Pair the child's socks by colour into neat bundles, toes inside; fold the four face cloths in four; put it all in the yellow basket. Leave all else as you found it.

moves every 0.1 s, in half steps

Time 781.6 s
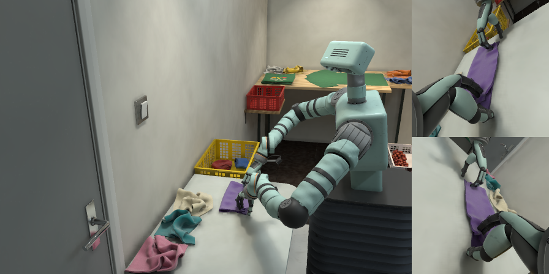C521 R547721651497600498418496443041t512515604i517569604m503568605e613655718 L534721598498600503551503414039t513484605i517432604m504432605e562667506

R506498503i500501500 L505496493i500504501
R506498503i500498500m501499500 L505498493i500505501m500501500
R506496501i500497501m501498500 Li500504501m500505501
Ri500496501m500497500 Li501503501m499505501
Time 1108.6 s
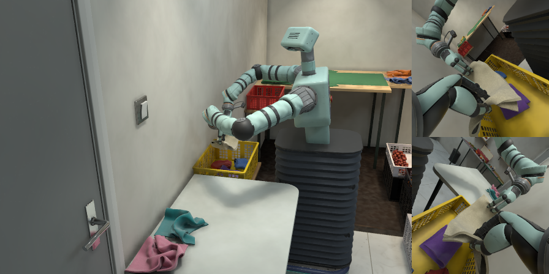C521 R525688746499600497471496404002t513527605i518541605m504543604e576625824 L514688710501600503471504404004t513474606i523458605m504455605e536640622

hold
hold
hold
hold
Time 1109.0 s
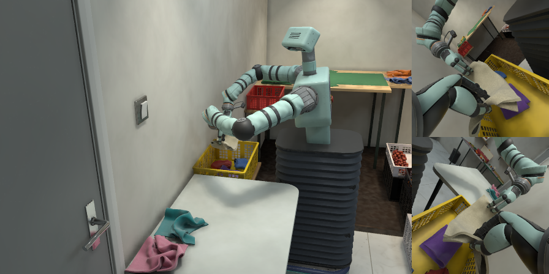C521 R524689746499600497471496404002t513527605i518541605m504543604e576626823 L513689710501600503471504404004t513474606i523458605m504455605e535640622

hold
hold
hold
hold
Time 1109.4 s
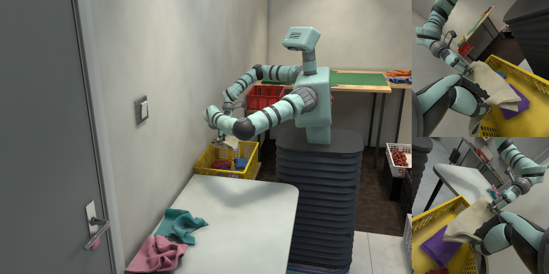C521 R525688746499600497471496404002t513527605i518541605m504543604e576626823 L514688710501600503471504404004t513474606i523458605m504455605e536640622

R502510500 L502500502
R502520498 L504504500
R504530496 L504506500
R503540494 L504508500
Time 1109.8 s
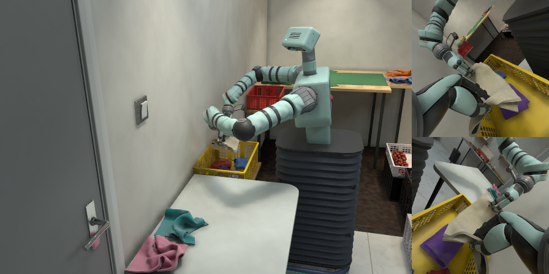C521 R525693745499600497471497404002t513527605i518541605m504543604e575629823 L514690710501600503471504404004t513474606i523458605m504455605e536641622

R503546494 L504512500
R503550492 L506514499
R501552492 L506516501
R503552490 L506516501
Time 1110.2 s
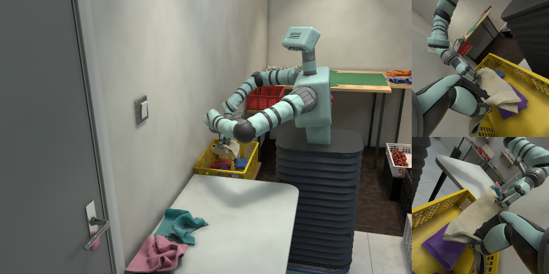C521 R525705743499600497471496404002t513527605i518541605m504543604e574637820 L515693710501600503471504404004t513474606i523458605m504455605e536643622

R503552492 L504518500
R503552490 L504518500
R503554490e496536478 L506520499
R501556490 L506520499
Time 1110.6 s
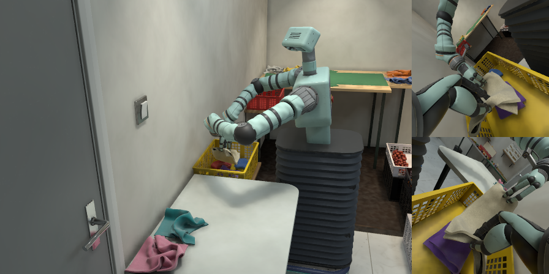C521 R525718741499600497471497404002t513527605i518541605m504543604e574645816 L515698710501600503471504404004t513474606i523458605m504455605e537646622

R501560486 L506520501
R500562484 L506522501
R503560486 L506526503
R503554486 L506528503
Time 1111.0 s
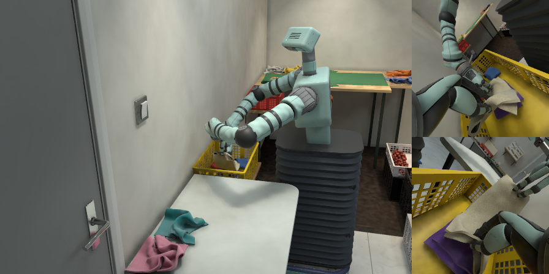C521 R524732738499600497471497404002t513527605i518541605m504543604e574656809 L516704710501600503471504404004t513474606i523458605m504455605e538649623

R501540488 L504530504
R501528492 L505532506
R502516496 L505536506
R502506500 L505538506
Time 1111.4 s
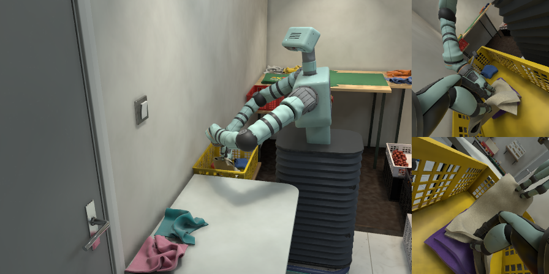C521 R524740736499600497471496404002t513527605i518541605m504543604e575662805 L517713711501600503471504404004t513474606i523458605m504455605e539654625

R502500500 L505532506
L505524506
L502512504
hold
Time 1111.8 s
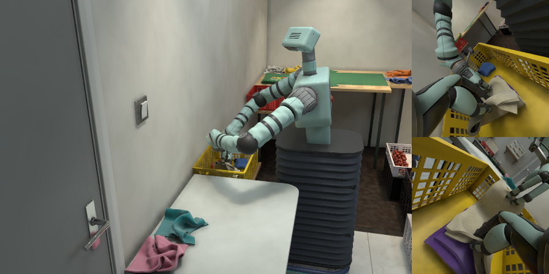C521 R524740736499600497471496404002t513527605i518541605m504543604e575662804 L517719712501600503471504404004t513474606i523458605m504455605e540658627

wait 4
R502496502 L504496502
hold
hold
hold
R504496504t501521492i498489495m499497498
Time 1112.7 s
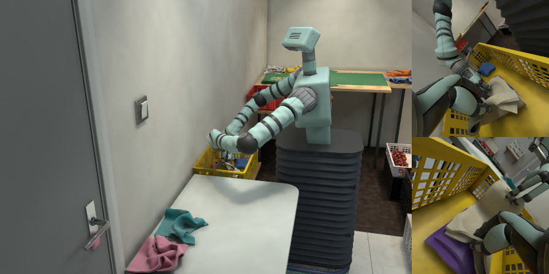C521 R524740736499600497471496404002t513527605i518541605m504543604e575662804 L517718712501600503471504404004t513474606i523458605m504455605e540658627

R505496506t500508497i499502500m499506501
R503498506t499493499i500518501m499517501
R503498506t499487500i500521500
R505496508t500484500i499520498m500516500
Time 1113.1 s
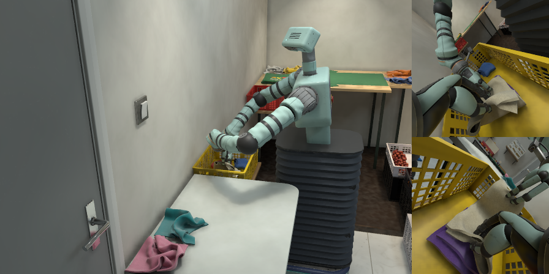C521 R524740737499600497471496404021t513523604i519555606m503556605e576662805 L517718712501600503471504404004t513474606i523458605m504455605e540658627

R505496508t500491500i499510499m500508500
R505496506t500497500i499503500
R505496506
R503496506
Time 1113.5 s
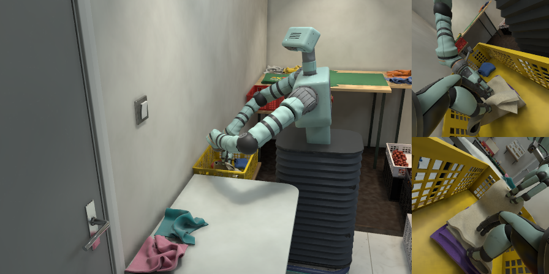C521 R525740738499600497471497404038t513514604i518565605m503564605e576662807 L517718712501600503471504404004t513474606i523458605m504455605e540658627

R502496504
R505496506
R505496506
hold
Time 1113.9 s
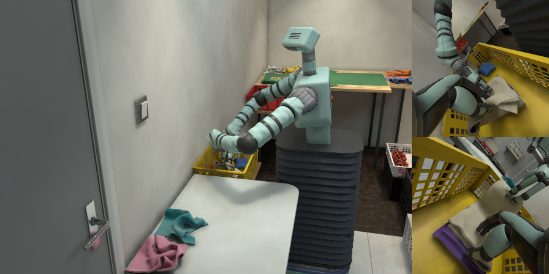C521 R525740739499600497471496404038t513514605i518564605m503564605e577662807 L517718712501600503471504404004t513474606i523458605m504455605e540658627

hold
hold
R502488502
R504478504e495482507
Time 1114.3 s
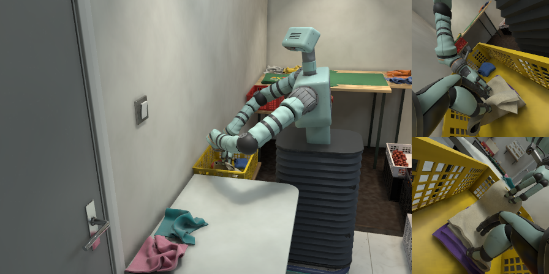C521 R525738740499600497471496404038t513514605i518564605m503564605e577661808 L517718712501600503471504404004t513474606i523458605m504455605e540658627

R505470506e493476513
R505466506
R505462510502500500500
R505458512504500500500
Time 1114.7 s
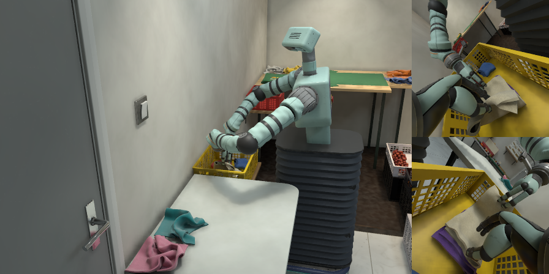C521 R526731742499600498471498404038t513514605i518564605m503564605e576655812 L517718712501600503471504404004t513474606i523458605m504455605e540658627

R505456514506500497500
R508456515506500497500
R508458519506500497500
R508460521506500497500
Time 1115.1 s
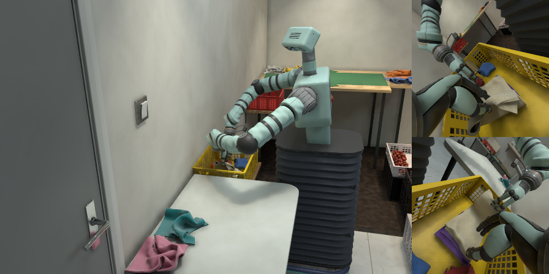C521 R527722746500600503471502404038t513514605i518564605m503564605e575646816 L517718712501600503471504404004t513474606i523458605m504455605e540658627

R508464521506500497500
R510468519506500497500
R508474517
R505482514502500500500
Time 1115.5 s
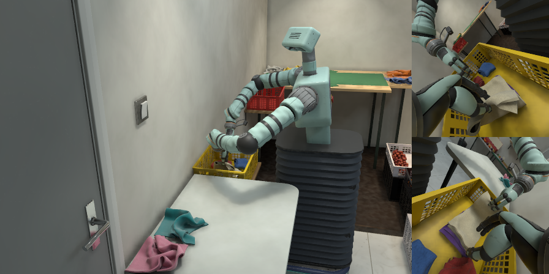C521 R528716750501600506470506405038t513514605i518564605m503564605e575640820 L517718712501600503471504404004t513474606i523458605m504455605e540658627

R505488506
R502494502502500500500
hold
hold
hold
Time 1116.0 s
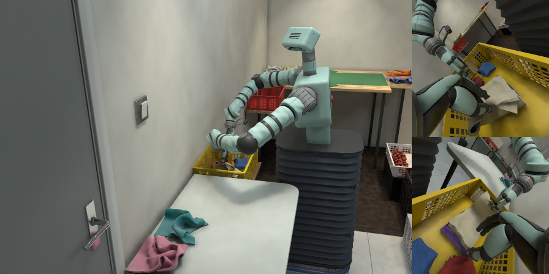C521 R528715750502600507470507405038t513514605i518564605m503564605e575639820 L517718712501600503471504404004t513474606i523458605m504455605e540658627

R507494507e500492502 L503498506
R510490515 L505498514
R510486523502502500500 L508500519
R515484527504502498500 L510502523
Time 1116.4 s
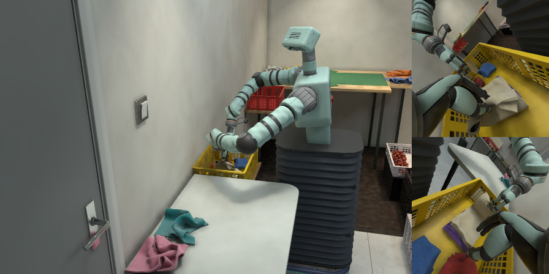C521 R530714753502600507470508405038t513514605i518564605m503564605e577636823 L518719714501600503471504404004t513474606i523458605m504455605e539659629

R516482533504504498500 L511506527
R518480534 L511508531
R518480534502504500500 L511510531
R518482536502506500500 L511514531
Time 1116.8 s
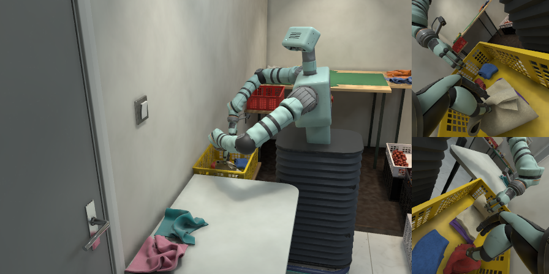C521 R533710761503600509467510406038t513514605i518564605m503564605e581632828 L520721721501600503471503404004t513474606i523458605m504455605e539661634

R518484536502506500500 L511520531
R518484534500506498500 L511526531
R517486526500504498500 L511528531
R514488521500504500500 L511528529
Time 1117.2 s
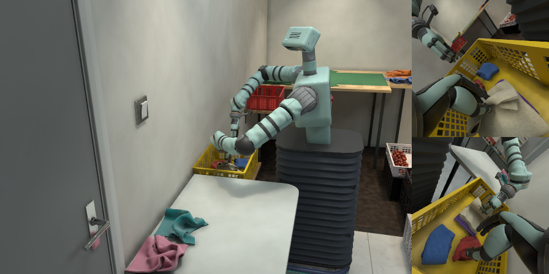C521 R537707768503599510463510408038t513514605i518564605m503564605e587629833 L522728728501600503471503404004t513474606i523458605m504455605e539666641

R510490515500504500500 L511528525
R507492511 L513528525
L510526523
L508522519
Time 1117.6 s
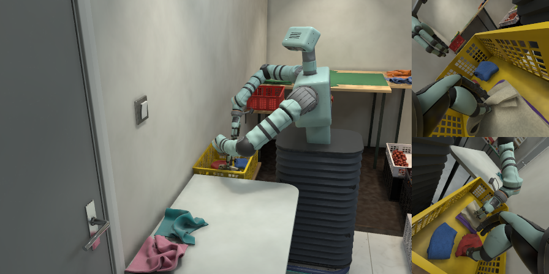C521 R538706771504599509462510408038t513514605i518564605m503564605e590628835 L524735734501600503471503404004t513474606i523458605m504455605e540670647

L505518514
R502498498500502500500 L505514510
L505506506
hold
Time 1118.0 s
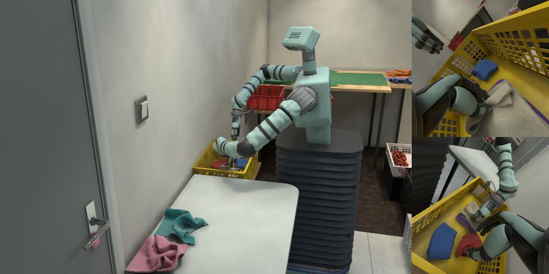C521 R538706771504599509461510409038t513514605i518564605m503564605e589628835 L525738736501600503471503404004t513474606i523458605m504455605e541672650

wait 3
L502498498
hold
L502498498
hold
hold
Lt502474490i494511495
L502496502t501483494i494505498m500500499
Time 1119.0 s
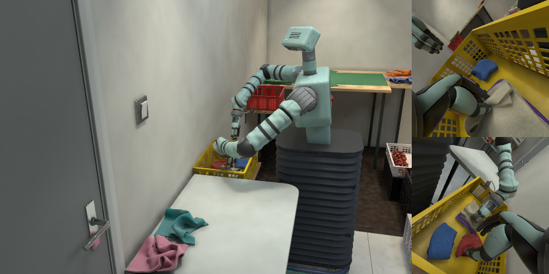C521 R538706771504599509461510409038t513514605i518564605m503564605e589628835 L525738736501600503471503404005t513474606i523458605m504455605e542672650

Lt500501498i496490501m499487500
L502496502t500514499i497478501m499484500
L502496502t501517499i499478499m500481500
L502496502t500515500i498482498m500487500
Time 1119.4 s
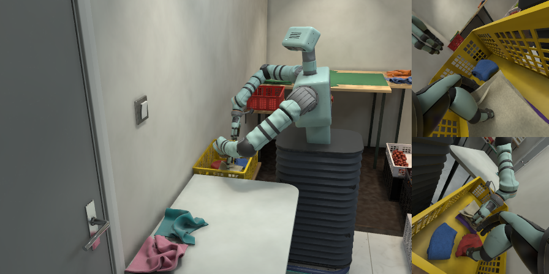C521 R538706771504599509461510409038t513514605i518564605m503564605e589628835 L525738737501600503471503404037t513486604i519436606m503436605e541672650

L502496502t500506500i498492499m500493500
L502496502i499498500m500498500
L502494502
L502494502
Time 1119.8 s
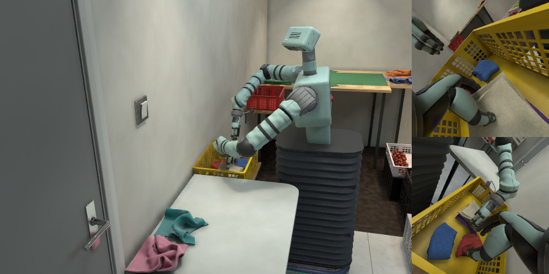C521 R538706771504599509461510409038t513514605i518564605m503564605e589628835 L525738738501600503471503404045t513489605i518432605m503432605e541672651

L504496502
R502498498 L504496502
L502496502
hold
hold
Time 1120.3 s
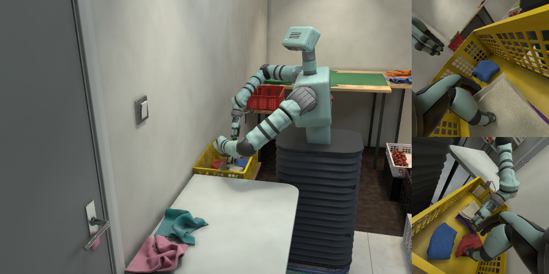C521 R538706771504599509461510409038t513514605i518564605m503564605e589628835 L525738738501600503471503404045t513489605i518432605m503432605e541672651

hold
hold
L507496513
L513492527
R502496500 L513482527
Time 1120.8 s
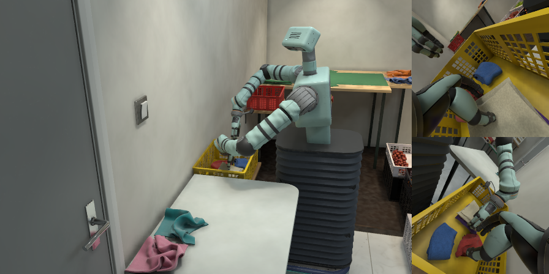C521 R538706771504599509461510409038t513514605i518564605m503564605e589628835 L527737742501600503471503404045t513489605i518432605m503432605e541672654

R502492502 L512472521
R502486504 L509452511500498500500
R505480506498504500500 L506436501500496500500
R504476502496510502500 L503434492500492500500
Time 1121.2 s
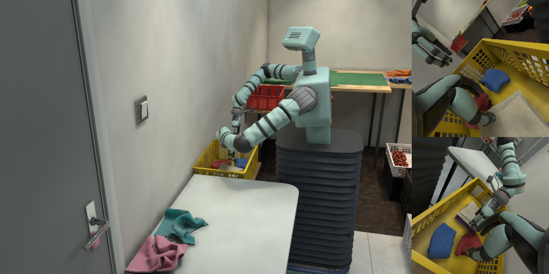C521 R538703772504600508459509409038t513514605i518564605m503564605e591626836 L528726744500600503473503404045t513489605i518432605m503432605e538668653

R502474498494514505500 L498436482500490500500
R500472498492514505500 L495438472502488498500
R498472496492514503500 L492440467502488498500
R498474496494516503500 L492444461500488500500
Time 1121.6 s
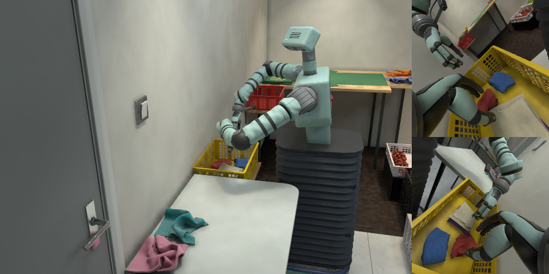C521 R538698772501600503448503414038t513514605i518564605m503564605e594624838 L527713738500600504482504402045t513489605i518432605m503432605e535661644

R500476496494516503500 L492448459500486500500
R500480496494518503500e504488502 L492454461500482498500
R499482494496522502500 L490462461500476498500
R497484494498524502500 L488464459500472500500
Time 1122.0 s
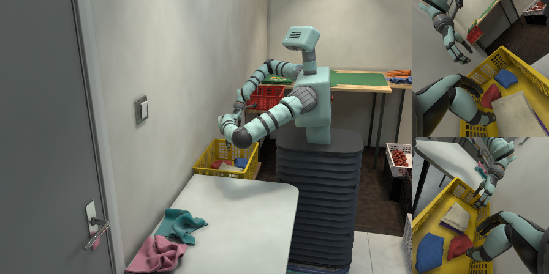C521 R537694771500600499436499423038t513514605i518564605m503564605e596621839 L524703729500600504499504400045t513489605i518432605m503432605e535655634

R497484494500522502500 L490464459500472500500
R499484494500522502500 L489466457498472498500
R499486494498524502500 L487468453498472498500
R499488492498524502500 L487470451500470500500
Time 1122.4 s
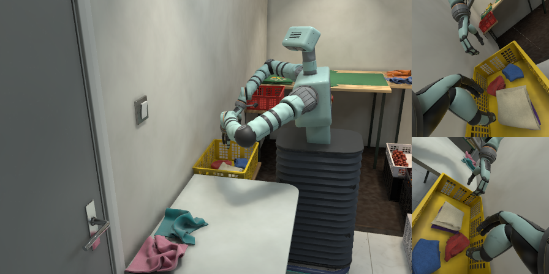C521 R536691769498600499423498436038t513514605i518564605m503564605e596622840 L521696719499600503521503402045t513489605i518432605m503432605e537649624

R497488492500524502500 L485470451500470500500
R497488492500524502500 L484474447500472500500
R499492492498524500500 L484478445500472500500
R499492490498522500500 L485480449500474500500
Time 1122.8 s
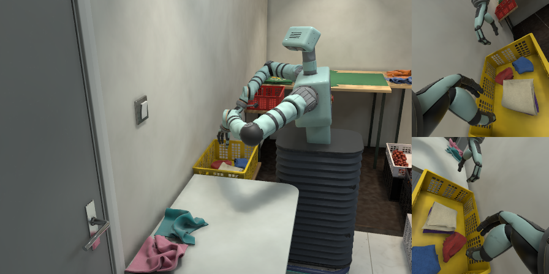C521 R535690768498600499413497451038t513514605i518564605m503564605e596624839 L517691707498600504542504410045t513489605i518432605m503432605e542643614

R499494492500518502500 L487486455498476500500
R499496494500514502500 L490490463498480500500
R500496496500512500500 L491492473500486500500
L496494484
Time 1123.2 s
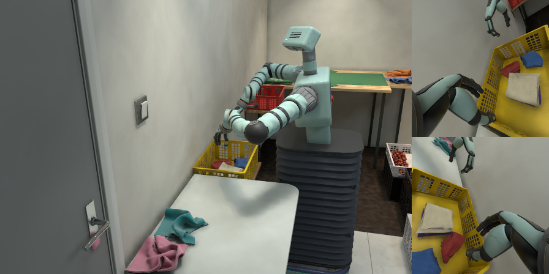C521 R534689767497600499408497461038t513514605i518564605m503564605e594626838 L514689700498600503554504416045t513489605i518432605m503432605e546639608

L500498496500498500500
L502498500
hold
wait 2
B492501500
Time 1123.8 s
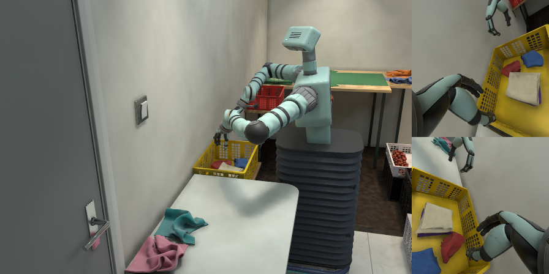C521 R534689767497600499408497461038t513514605i518564605m503564605e594626838 L514689699498600503554504416045t513489605i518432605m503432605e546639608

B479504500
R510494497500500502500 B466506500
B455507500
B447509500
